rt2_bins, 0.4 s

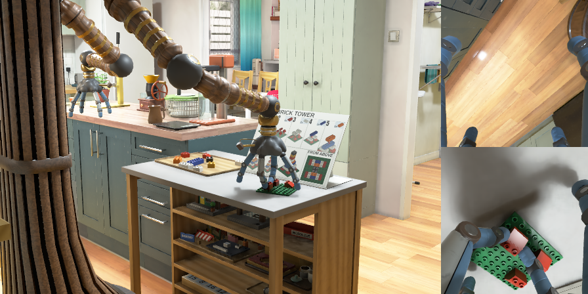R 560 -543 32, 0 0 -100, 93 38 0, 25, tips 0 -23 178, 115 0 177, 0 22 178, -116 0 177. L 454 674 188, 0 0 -100, 0 -100 0, 195, tips 0 110 179, 110 0 179, 0 -110 179, -110 0 179. Base. Camera -770 -1884 529, 62 76 -19, 77 -64 0

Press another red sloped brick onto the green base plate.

0 128 128 120 128 128 128 241 128 128 128 128 128 128 128 128 128 128 128 128 128 128 128 128 128 128 0 128 128 128 128 128 128 128 128 128 128 128 128 128 128 128
